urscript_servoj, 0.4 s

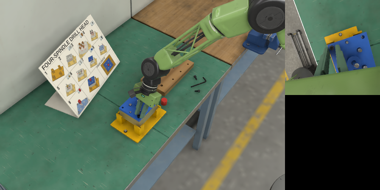R joints -12 47 92 38 34 -91, 942 274 111, 13 38 -92, 95 -31 1, 19. Torso joints 657. Base. Camera 586 1025 1202, 27 -60 -75, -91 -42 0
servoj([-0.2123, 0.8214, 1.6142, 0.6607, 0.5898, -1.5795])
rq_move(209)
set_torso([0.657])
set_base([0.000, 0.000, 0.0000])

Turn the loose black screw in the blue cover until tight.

servoj([-0.2281, 0.8041, 1.5773, 0.5008, 0.6381, -1.7424])
